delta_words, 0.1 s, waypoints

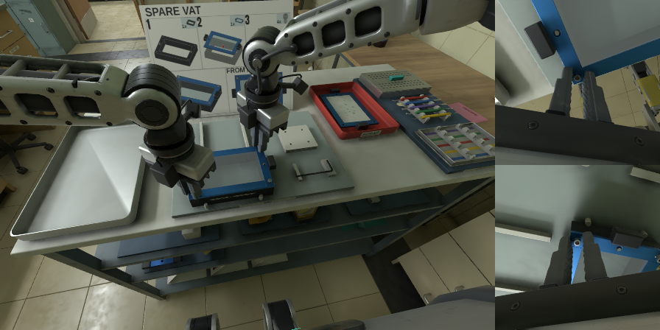R 29 347 353, 0 100 0, 59 0 -81, 14. L -112 348 223, 1 100 0, 90 -1 -43, 14. Base. Head -10 50. Camera 411, 0 77 64, 100 0 0

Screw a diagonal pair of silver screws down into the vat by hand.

R right 0 ccw 17 L up 1 ccw 17 B500500500
